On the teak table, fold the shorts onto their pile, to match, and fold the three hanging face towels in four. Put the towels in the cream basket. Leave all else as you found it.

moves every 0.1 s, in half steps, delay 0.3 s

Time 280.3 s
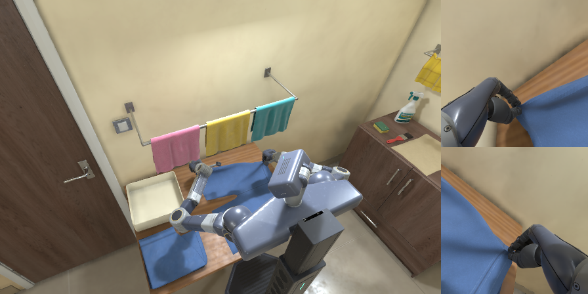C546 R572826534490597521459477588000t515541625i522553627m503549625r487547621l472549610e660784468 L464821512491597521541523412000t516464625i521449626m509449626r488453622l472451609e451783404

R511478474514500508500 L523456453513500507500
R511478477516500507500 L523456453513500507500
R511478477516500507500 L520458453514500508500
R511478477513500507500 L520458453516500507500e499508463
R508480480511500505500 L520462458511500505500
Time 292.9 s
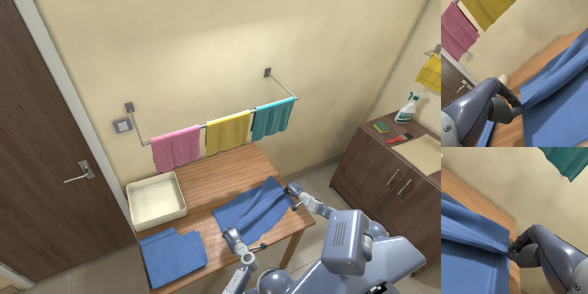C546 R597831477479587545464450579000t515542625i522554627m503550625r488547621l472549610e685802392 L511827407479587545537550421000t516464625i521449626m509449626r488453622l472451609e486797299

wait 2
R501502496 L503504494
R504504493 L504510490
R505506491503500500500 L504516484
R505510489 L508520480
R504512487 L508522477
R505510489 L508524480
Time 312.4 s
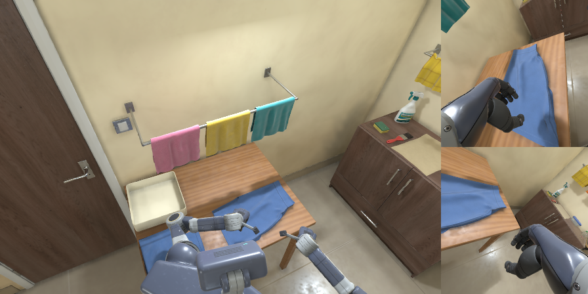C546 R593806388500600500545500589038t515521625i521573626m504573625r487573621l473575609e631766304 L525806410500600500455500411038t515480624i521427625m504427625r487427622l473425609e445790403

R446510537500516500500l500503499e474502588 L513508568501524499500
R439516544500520500500e463502600 L515512577501530499500r500499500
R435522546501522499500e455506600 L512518583501532499500
R435526546503522500500 L511524582503532497500
R439528544503520500500 L509528580503534497500
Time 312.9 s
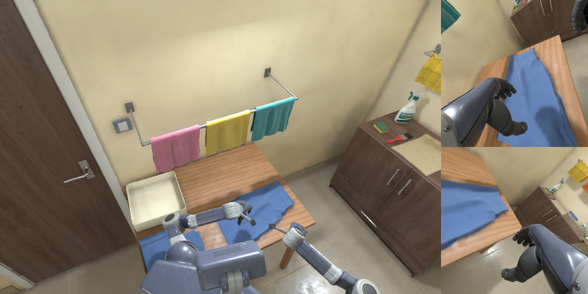C546 R582808396500600500554499584069t515505625i521589626m504589626r487590621l472589609e627767319 L528807424500600500441500419070t515495624i521411625m504411625r487410621l472408608e441790402

R443532543501518499500 L509530578501534499500e503490506
R447540541500518500500 L508536573501532499500e510488510
R450544538500518500500 L508544571501532499500
R456552535501516501500 L506556566501532499500
R461558532501516501500e444522535 L503562561501530499500
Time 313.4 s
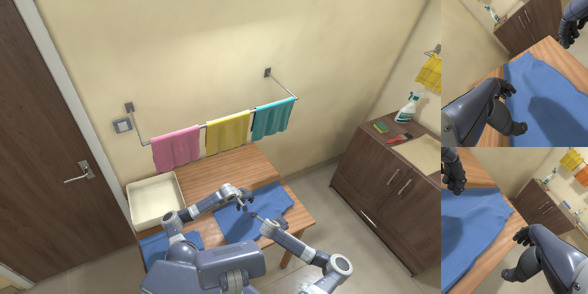C546 R565816409501600501570498572070t515505624i521589626m504589626r487590621l472591609e612770342 L531815446501600500419501442070t515496624i521411625m504411625r487410622l472408608e440787403

R468554525501514499500 L501560548501526499500
R474544519501510499500 L502552535503520500500
R483532512501506501500 L502536524503512500500
R492520506501504501500 L500522511500508500500
R499516501 L500516503
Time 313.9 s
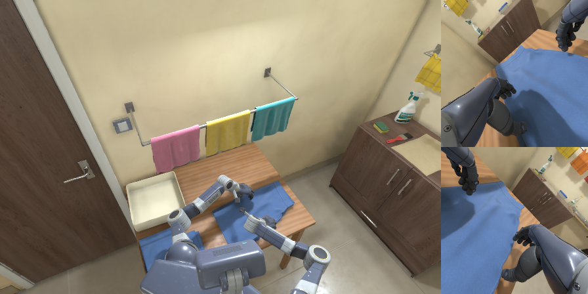C546 R554831418502600501579498561070t515505624i521589626m504589626r487590621l472591609e597776354 L532830463502600500406501466070t515496624i521411625m504411625r487410622l472408608e447787405

R499518499 L500518500
R500518497 L501518499
R500516497 L500516497
R501512499 L500512497
R501508499 L500508497
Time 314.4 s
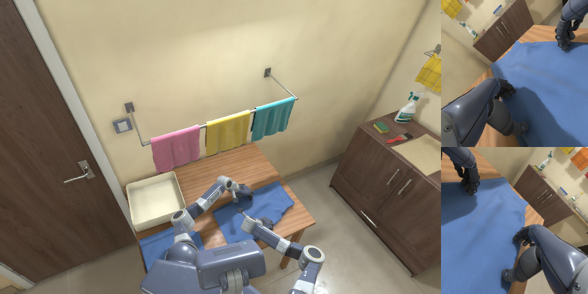C546 R552837420501600501581498559070t515505624i521589626m504589626r487590621l472591609e592780355 L532837466502600500404502470070t515496624i521411625m504411625r487410622l472408608e451789406

R501506499 L500504497
L500504497
R501504496
Lt500500501
hold
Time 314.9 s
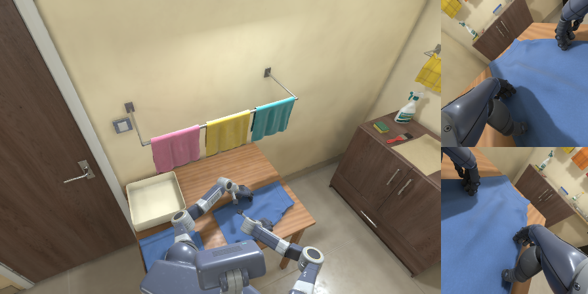C546 R552839420501600502581498559070t515504624i521589626m504589625r487590621l472591609e592781355 L532840466502600500405502470070t515495624i521411625m504411625r487410622l472408608e452790405

R501504499
Ri501501500 Lt499500500
Rt500505500i500497500m500496500r500495500l500496501 Lt500497500i500505500m500504500r500504500l500504501
Ri500496500m500495500l500495501 Li500506500m500505500r500505500l500505501
Ri500496500m500495500r500495500l500496500 Lt500496500m500505500r500505500l500505500
Rt500505500i500495500m500495500r500495500l500501499 Li500506500m500505500r500505500l500504500
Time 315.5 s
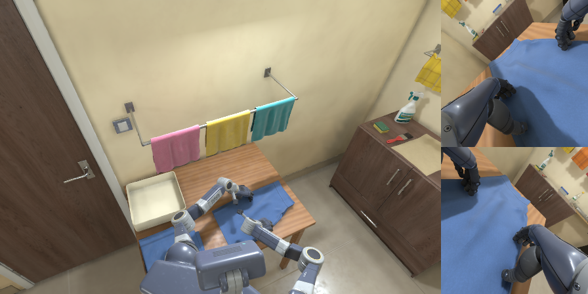C546 R552840420501600502581498559070t515504624i521589626m504589625r487590621l472591609e592781355 L532840466501600500405502470069t515495625i521411625m504411625r487410622l472409608e452790405

Rt500505500i500495500m500495500r500495500 Lm500505500r500505500l500504500
Rt500506500i500495500m500495500r500495500l499503498 Lt500496500i500505500m500505500r500505500l500505500
Ri500495500m500495500r500495500l499503498 Lt500496500i500505500m500505500r500505500l500505500
Rt500506500i500495500m500495500r500495500l499504498 Lt500495500i500505500m500505500r500505500l500505500
Rt500506500i500495500m500495500r500495500l499508498 Li500505500m500505500r500505500l500505500
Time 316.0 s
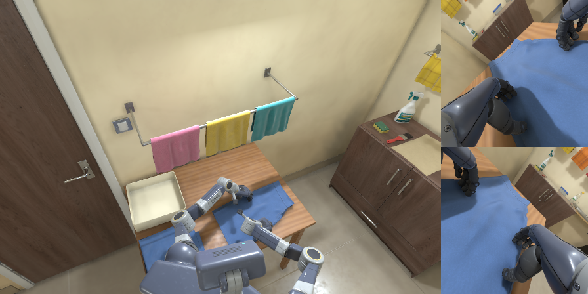C546 R552840420501600502581498559061t515507624i521582625m504583625r487581621l473583611e592781355 L532840466501600500405502470061t515494625i521419625m504418625r487418622l472417609e452790405

Ri500495500m500495500r500495500 Lt500495500i500505500m500505500r500505500l500505500
Rt501506500i500495500m500495500r500495500 Lt500495500i500505500m500505500r500505500l500505500
Rt501506500i500495500m500495500r500495500 Lt500494500i500505500m500505500r500506500l500505500
Ri500494500m500495500r500495500 Lt500494500i500505500m500505500r500505500l500505500
Rt500506500i500494500m500495500r500495500 Lt500494500i500505500m500505500r500506500l500505500
